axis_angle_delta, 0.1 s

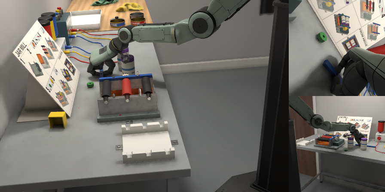R 297 -744 2, -23 -36 -90, 75 -66 8, 2, tips 22 40 128, 25 70 130, 8 52 84, -13 48 75. Base. Camera 1210 492 646, -62 -65 -45, -70 71 -5

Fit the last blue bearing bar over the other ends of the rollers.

position: 0.0 0.0 0.0; gripper: 0.0; thumb: 0.1 0.7 -0.3; index: 0.1 -0.8 -0.3; middle: 0.0 0.0 -0.4; ring: 0.0 0.0 -0.2
